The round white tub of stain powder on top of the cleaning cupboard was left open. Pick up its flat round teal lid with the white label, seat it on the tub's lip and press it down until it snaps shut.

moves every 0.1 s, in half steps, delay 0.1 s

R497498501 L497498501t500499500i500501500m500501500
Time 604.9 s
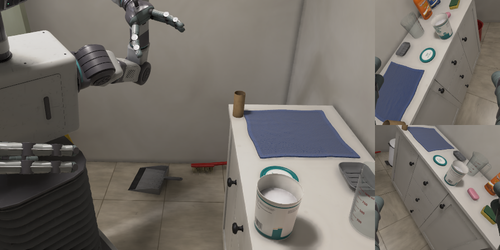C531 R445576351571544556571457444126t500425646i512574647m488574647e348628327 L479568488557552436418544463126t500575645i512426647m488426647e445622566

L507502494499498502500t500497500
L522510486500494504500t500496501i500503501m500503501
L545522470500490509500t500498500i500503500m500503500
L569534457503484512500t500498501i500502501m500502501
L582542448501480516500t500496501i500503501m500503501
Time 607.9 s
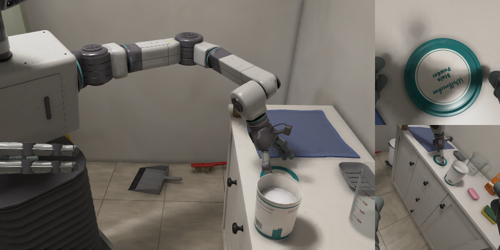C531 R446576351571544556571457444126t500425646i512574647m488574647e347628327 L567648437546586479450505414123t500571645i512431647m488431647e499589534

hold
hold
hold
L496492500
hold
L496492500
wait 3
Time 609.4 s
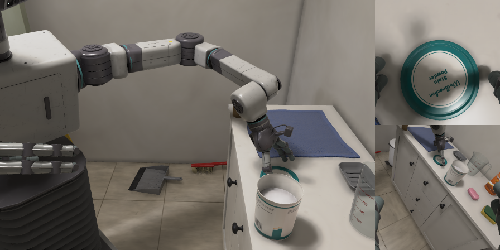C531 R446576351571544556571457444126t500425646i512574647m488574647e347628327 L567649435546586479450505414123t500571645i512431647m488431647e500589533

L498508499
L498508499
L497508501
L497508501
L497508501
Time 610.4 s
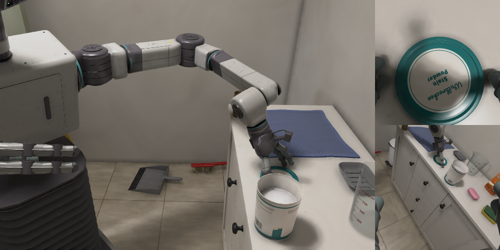C531 R446576351571544556571457444126t500425646i512574647m488574647e347628327 L568652435545586478449505414123t500571645i512431647m488431647e500590533

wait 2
L498498499t500495500i500504500m500504500
L498500499t500489500i500510500m500510500
Lt500488500i500512500m500512500
L499502502t500494501i500499500m500499500
Lt500497502i500500501m500501501
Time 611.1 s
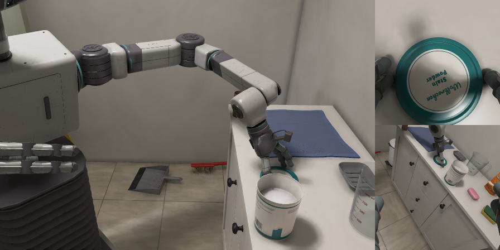C531 R445576351571544556571457444126t500425646i512574647m488574647e347628327 L567652435546586478449504414107t500564645i512441647m488439647e500590532

hold
Lt500496501i500503500
L497502501i500503500m500504500
hold
L499498502t500495500m500504500
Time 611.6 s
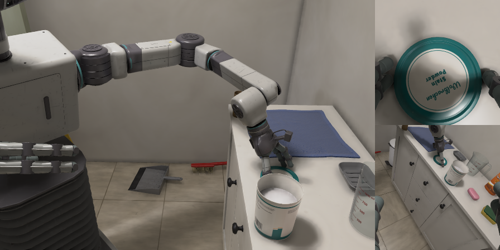C531 R445576351571544556571457444126t500425646i512574647m488574647e347628327 L567652435545586478449504414107t500564646i512441647m488438647e500590533

L499484502i500502500m500504501
L497466501t500495501
L496438498m500505501
L496420500i500501500m500506501
L495402496501504498500i500501500m500507501
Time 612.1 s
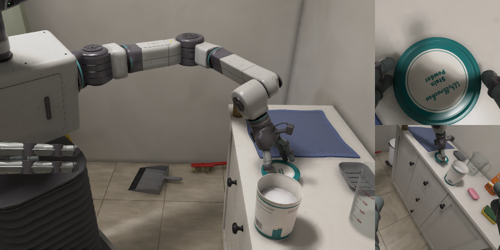C531 R446576351571544556571457444126t500425646i512574647m488574647e347628327 L568642435546586478450505414105t500562646i512443647m488438647e500588533

L494398489500508500500t500496500
L490400475500510500500
L486404460500510500500
L478418439500508500500
L472436423500508500500e528478436
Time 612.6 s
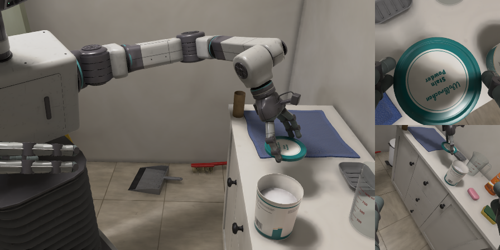C531 R446576351571544556571457444126t500425646i512574647m488574647e347628327 L565618427544586475443505418104t500562645i512443647m488438647e503585527

L466458411500508500500
L465472404501510498500
L464490402501510498500
L463502403498508499500
L467514419498506499500
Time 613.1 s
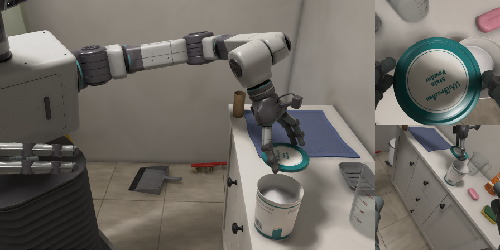C531 R446576351571544556571457444126t500425646i512574647m488574647e347628327 L557613402542586472437505423104t500562645i512443647m488438647e509581508

L473520434
L483520457500502500500
L488516474
L493508490
hold
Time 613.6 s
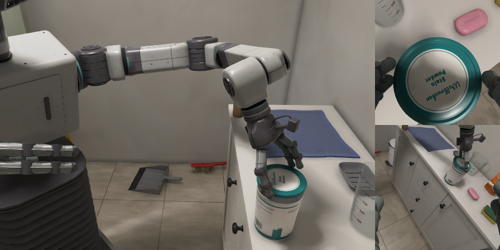C531 R445576351571544556571457444126t500425646i512574647m488574647e347628327 L553618391541586471435505424104t500562645i512443647m488438647e511582500

L499496502
hold
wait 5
L496502498
L495506497
L495508497
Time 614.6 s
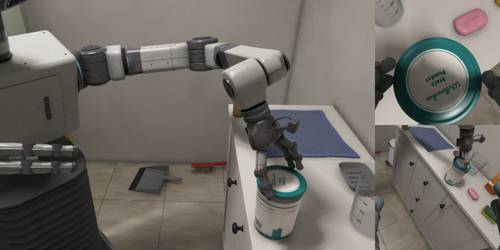C531 R445576351571544556571457444126t500425646i512574647m488574647e347628327 L553619391541586471435505424104t500562645i512443647m488438647e511582500

L496508498
L497510501
L497508501
L499506502
L497502501
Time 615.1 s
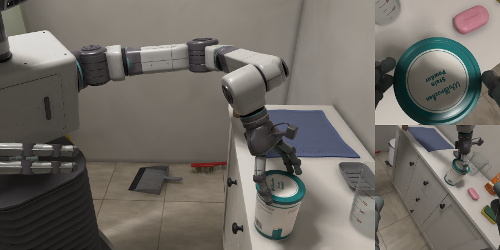C531 R445576351571544556571457444126t500425646i512574647m488574647e347628327 L553621391541586471435505424104t500562645i512443647m488438647e511583500

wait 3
Lt500498500m500503500
Lt500501500m500500501
Li500499500m500499500
Lt500502500i500498500m500498500
Lt500502500i500497500m500498500
Lt500503500i500496500m500497500
Li500494500m500498500
L497498501
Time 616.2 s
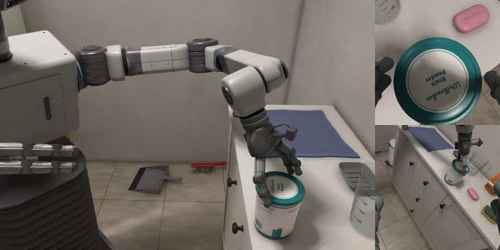C531 R445576351571544556571457444126t500425646i512574647m488574647e347628327 L553622391541586471435505424114t500567645i512437647m488434647e511583500

Li500496499
hold
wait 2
L497490501
L499482502
L498476504501500498500e500486491
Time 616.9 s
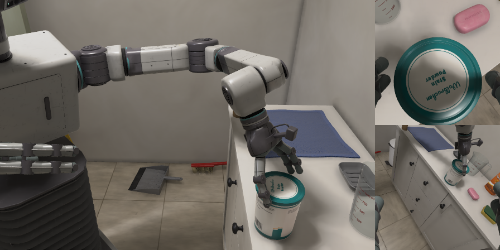C531 R446576351571544556571457444126t500425646i512574647m488574647e347628327 L553621391541586471435505424115t500567645i512435647m488434647e511583500

L497476505502498496500
L497480505502498496500
L498490504503498499500
hold
hold
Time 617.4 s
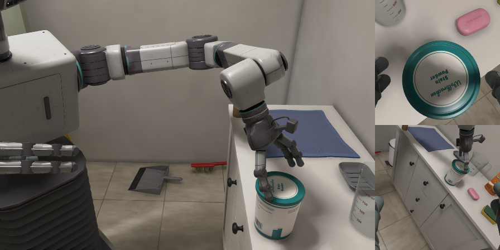C531 R445576351571544556571457444126t500425646i512574647m488574647e347628327 L553618392543586473436507423115t500567645i512435647m488434647e511581500

hold
Lt500493500i500506500m500505500
Lt500487500i500511500m500511500
Lt500488500i500512500m500512500
L497498501t500492500i500512500m500512500
Lt500496500i500511500m500512500
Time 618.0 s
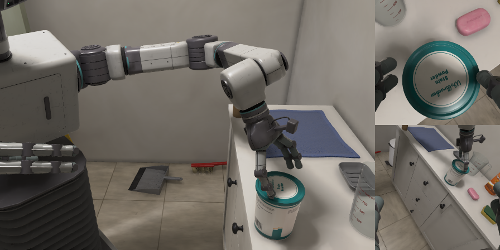C531 R445576351571544556571457444126t500425646i512574647m488574647e347628327 L553618392543586473436507423090t500554645i512447647m488447647e511581500

Lt500496500i500505500m500505500
Lt500494500i500504500m500505500
Lt500500501i500501500m500501500
Lt500497501i500507500m500507500
Lt500500499i500501500m500501500
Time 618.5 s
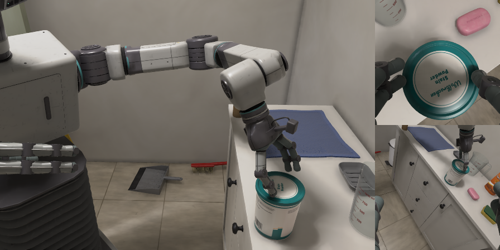C531 R445576351571544556571457444126t500425646i512574647m488574647e347628327 L553618392543586473436507423079t500551646i512454647m488454647e511581500

Lt500498499i500501500m500501500
Lt500490500i500506500m500506500
Lt500498500i500499500m500499500
Lt500499500
hold
L497498501
